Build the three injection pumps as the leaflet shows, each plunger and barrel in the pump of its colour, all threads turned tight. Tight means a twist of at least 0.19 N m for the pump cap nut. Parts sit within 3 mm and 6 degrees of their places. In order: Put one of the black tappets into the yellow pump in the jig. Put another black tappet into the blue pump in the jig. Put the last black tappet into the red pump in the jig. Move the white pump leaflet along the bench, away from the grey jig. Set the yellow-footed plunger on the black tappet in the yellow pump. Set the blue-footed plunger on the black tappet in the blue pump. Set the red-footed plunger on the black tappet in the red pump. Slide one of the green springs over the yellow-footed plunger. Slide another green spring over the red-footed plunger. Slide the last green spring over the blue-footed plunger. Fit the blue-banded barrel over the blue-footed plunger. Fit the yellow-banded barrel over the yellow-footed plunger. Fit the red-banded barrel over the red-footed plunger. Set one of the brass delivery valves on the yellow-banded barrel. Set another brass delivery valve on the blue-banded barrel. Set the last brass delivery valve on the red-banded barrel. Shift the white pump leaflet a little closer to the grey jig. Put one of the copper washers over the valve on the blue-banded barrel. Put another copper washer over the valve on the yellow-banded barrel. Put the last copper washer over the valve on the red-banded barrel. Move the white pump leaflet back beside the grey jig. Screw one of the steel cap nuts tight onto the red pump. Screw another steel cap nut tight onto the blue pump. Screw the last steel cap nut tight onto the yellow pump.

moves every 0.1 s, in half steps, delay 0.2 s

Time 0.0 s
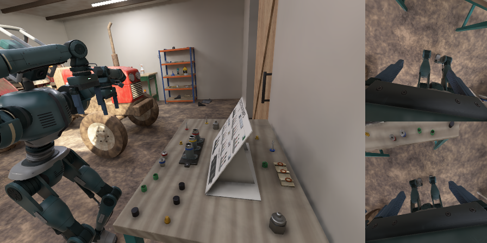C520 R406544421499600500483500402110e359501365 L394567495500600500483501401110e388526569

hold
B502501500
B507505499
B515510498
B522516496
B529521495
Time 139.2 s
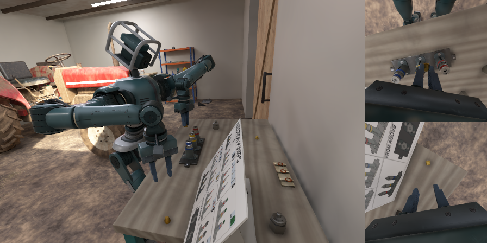C520 R475595364500600501409500459038e402536373 L501588468500600500566500575012e538517533

R504580464 L516532481
R503566482 L503526497
R501546496
R500524500
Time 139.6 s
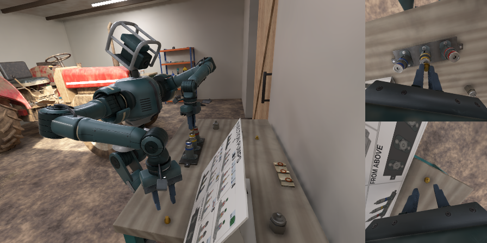C520 R476612355500600501409500459038e406539373 L506592462500600499566500575012e538520529

hold
hold
hold
R500500500
hold
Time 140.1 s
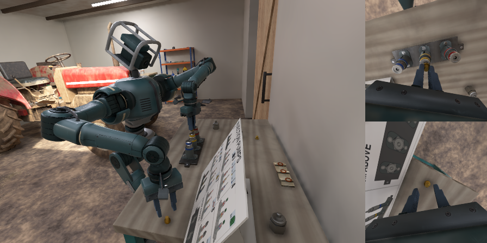C520 R476614355500600500409500459038e406540372 L506592462500600499566500575012e538520529

L499504498
L499508496
L497512497
L499512498
L499510498
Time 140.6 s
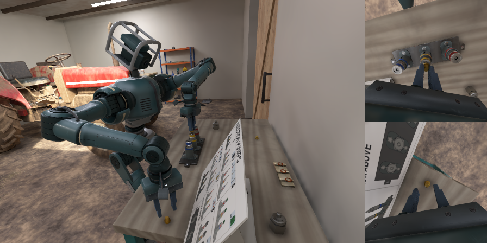C520 R476614355500600500409500459038e406540372 L506594462500600499566500576012e538521528

L499510498
L499512498
L500512500
hold
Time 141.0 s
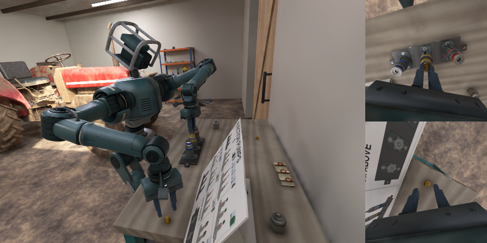C520 R476614355500600500409500459038e406540372 L506596462501600499566500575012e539522527

L500500500
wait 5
R498512501
R496524501
R496530499
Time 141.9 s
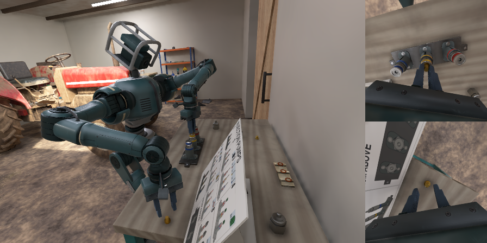C520 R476615355500600500409500459038e406540372 L506596461501600499566500576012e539522527

R496530501
R498526501
R500520500
hold
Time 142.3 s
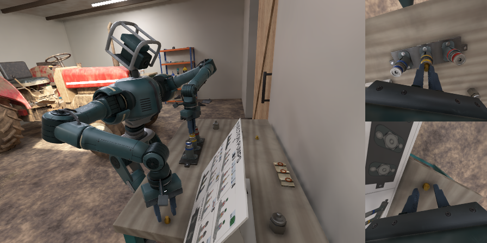C520 R475620355500600500409500459038e407542372 L506596461501600499566500576012e539522527

R500504500
R500500500
R500500500500500500471 L500500500500500500513
hold
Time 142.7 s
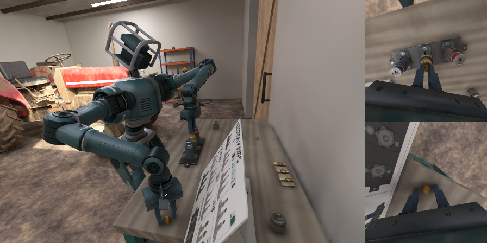C520 R475623355500600500409500459038e407543372 L506596461501600499566500576012e539522527

hold
hold
hold
hold
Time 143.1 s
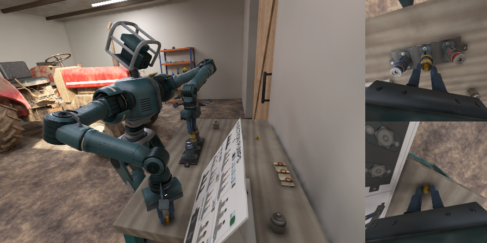C520 R475622355500600500409500459013e407543372 L506596461501600499566500576025e539522527

R500490500 L500490500500502500512
R500472500 L502474501
R503448510 L526466503500504500500
R507428525 L560470508500508500500
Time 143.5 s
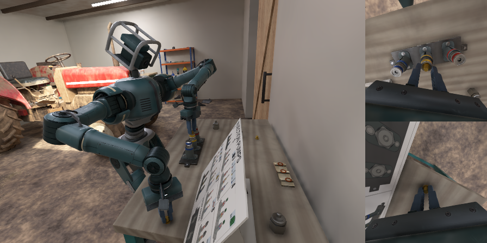C520 R475621355500600500409500459012e406542372 L506595461500600499566500575035e539521528

R515420546 L587482514500514500500
R518426566e501470504 L598492517500516500500
R521436577 L602500518500516500500
R525448584 L602504516500514500500
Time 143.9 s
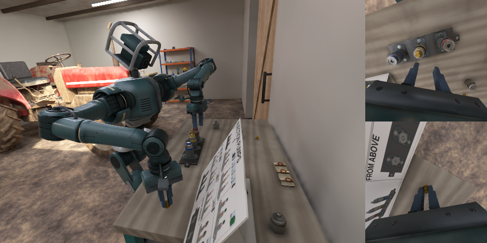C520 R478604364500600500409500459012e405537373 L522589464500600499573500569037e541523537

R527458592 L602506516502514499500
R528464596 L604508515501516498500
R528470596e541470507 L602512516499516498500
R529474598 L602514516499516498500
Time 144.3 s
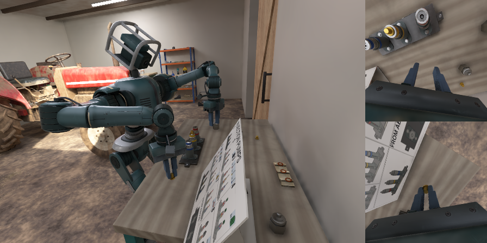C520 R483595381500600499409500459012e410532374 L542590468499600500579500562037e543528543

R531478599 L602516516499516498500
R531482599 L602518516499516498500
R529486600e564470520 L602522516500516500500
R530490602e569470525 L600524516502516499500
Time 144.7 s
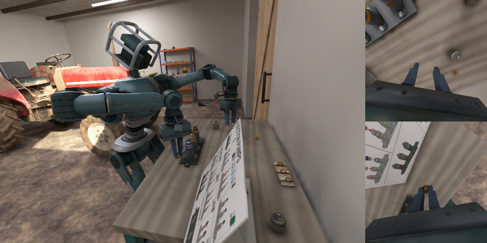C520 R489590402500600499409500459012e421526376 L563593471500600500585500552037e545533544

R530494602e572474528 L597530515501514498500
R529498600e575478533 L595536515499514498500
R529502598e575482538 L589546513499516498500
R528510596e576488541 L579556509499516498500
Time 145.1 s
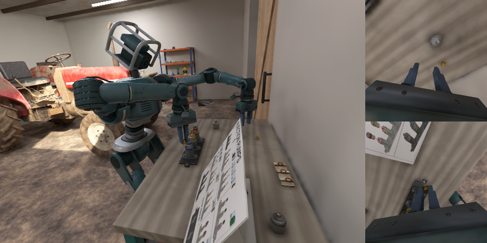C520 R496588426500600499409500459012e437520383 L587600476499600500591501541037e545539538

R523520575e561498535 L555560506501512498500
R513532540e536508517 L528552503501508498500
R504530514e516510504 L508536498
hold
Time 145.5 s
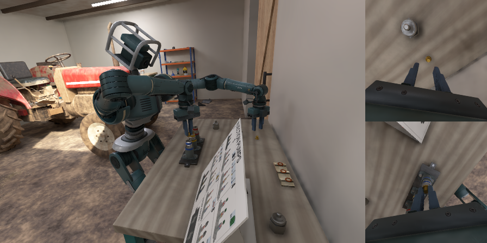C520 R500591441500600499409500459012e450519390 L599610478499600501594501533037e544548528

L499502498
hold
hold
R499502498 L500500500
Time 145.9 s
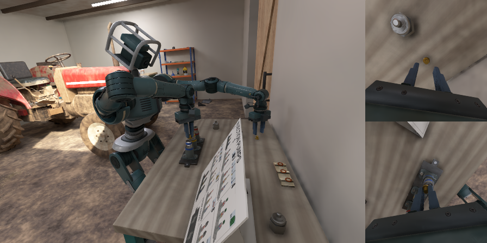C520 R500594442500600500409500459012e451520390 L599613477500600501595500532037e544549527

R496506499
R493510498
R493510498
R495510497
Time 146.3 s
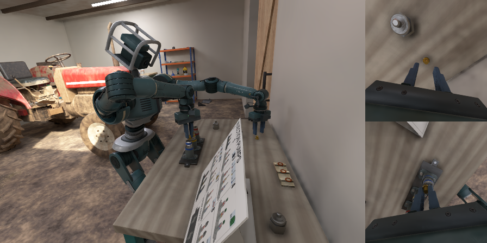C520 R500595442500600500409500459012e450520389 L599613478500600501595500532037e544549527

R496510499
R496510499
R498510499
R500508500
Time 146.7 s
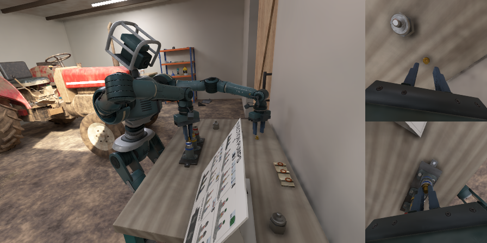C520 R499597441500600500409500459012e450521389 L599613478500600501595500532037e544549527

hold
R500500500
hold
hold
hold
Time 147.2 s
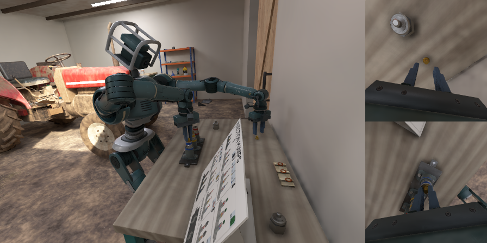C520 R499597441500600500409500459012e450522389 L599613478500600501595500532037e544549527

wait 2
L497510503
L496520507
L496526509498500501500
L497524505
L499522502
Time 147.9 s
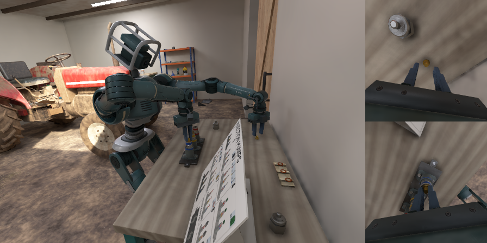C520 R499597441500600500409500459012e450522389 L599618479500600500595500532037e544551530

L500518500
L500512500
hold
L500500500
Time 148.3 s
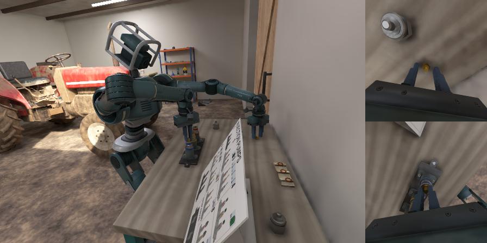C520 R499597441500600500409500459012e450522389 L598621479500600500595500532037e544553530

R500500500500500500513 L500500500500500500472
hold
hold
hold
